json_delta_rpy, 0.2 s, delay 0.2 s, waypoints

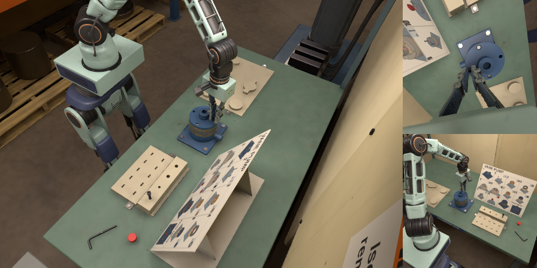R 512 45 128, 0 0 -100, -99 16 0, 10. Base. Camera 809 -616 924, -29 55 -78, 86 51 4

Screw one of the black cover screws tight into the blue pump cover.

{"arm": {"position": {"x": 1.0, "y": -1.7, "z": 0.0}, "rotation": {"roll": -0.3, "pitch": 0.1, "yaw": -40.9}, "grip": 0.00}, "base": {"forward": -0.6, "left": 0.0, "turn_left": 0.0}}
